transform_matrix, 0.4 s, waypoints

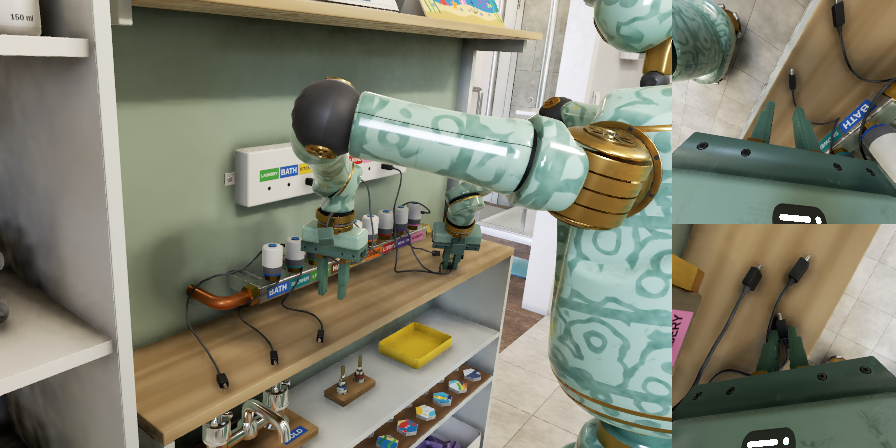R 520 -272 15, 26 -33 -91, -78 -62 0, 13. L 499 202 95, 1 -2 -100, 95 31 0, 27. Base. Camera -116 923 515, 62 -73 -30, -75 -66 5
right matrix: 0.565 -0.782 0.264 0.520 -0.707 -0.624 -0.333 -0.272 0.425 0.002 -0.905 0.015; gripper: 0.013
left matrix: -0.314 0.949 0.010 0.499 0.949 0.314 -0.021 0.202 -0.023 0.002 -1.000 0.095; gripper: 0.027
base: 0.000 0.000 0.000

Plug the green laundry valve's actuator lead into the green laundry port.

right matrix: 0.560 -0.786 0.260 0.520 -0.712 -0.618 -0.334 -0.273 0.423 0.002 -0.906 0.013; gripper: 0.008
left matrix: -0.558 0.828 0.045 0.501 0.826 0.560 -0.070 0.228 -0.083 -0.002 -0.997 0.064
